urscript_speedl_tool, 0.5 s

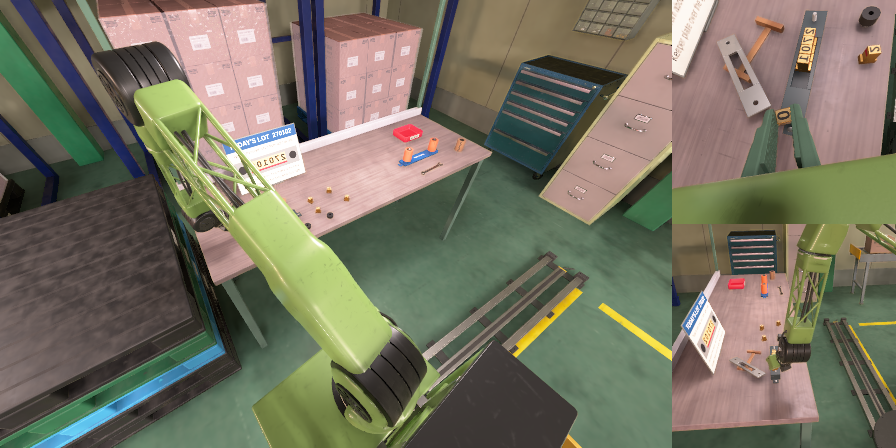R -370 809 763, 37 74 57, 84 -1 -54, 18. Base. Camera 886, 0 73 68, 100 0 0

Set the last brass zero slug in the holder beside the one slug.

speedl(in_tool([0.067, 0.053, 0.086, -0.41, -0.07, 0.50]), a=5)
rq_move(231)
set_base([0.000, 0.000, 0.000])
